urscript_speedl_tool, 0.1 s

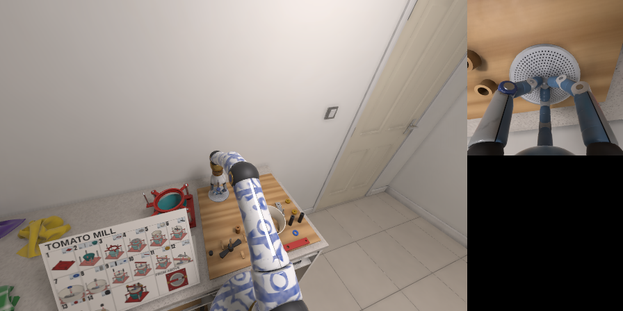R -90 713 644, -2 100 0, -92 -2 40, 10, tips 0 -14 146, 11 7 146, -11 6 146. Base. Camera 1621, 0 57 82, 100 0 0

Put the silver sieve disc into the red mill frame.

speedl(in_tool([0.000, 0.001, -0.006, 0.00, 0.00, 0.00]), a=5)
rq_move(228)
set_thumb([0.000, 0.039, -0.030])
set_index([-0.046, -0.026, -0.051])
set_middle([0.045, -0.026, -0.051])
set_base([0.000, 0.000, 0.00])
